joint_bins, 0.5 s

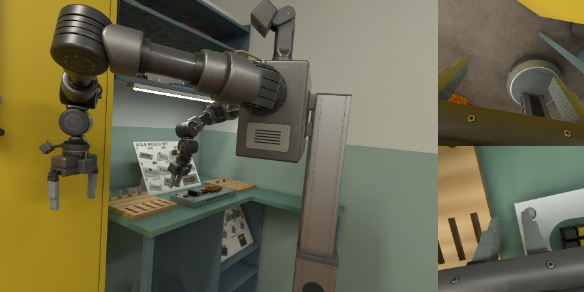R joints 85 31 -113 105 -66 -32 -1, 542 -248 90, 35 -11 -93, -29 -96 0, 29. L joints 101 45 -119 99 -68 5 143, 519 362 170, 0 0 -100, 0 -100 0, 110. Torso joints 873. Base. Camera -79 934 409, 32 -94 -9, -94 -33 8

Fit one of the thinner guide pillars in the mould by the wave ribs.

130 91 129 19 145 191 65 66 129 128 128 128 127 128 128 255 127 128 128 128
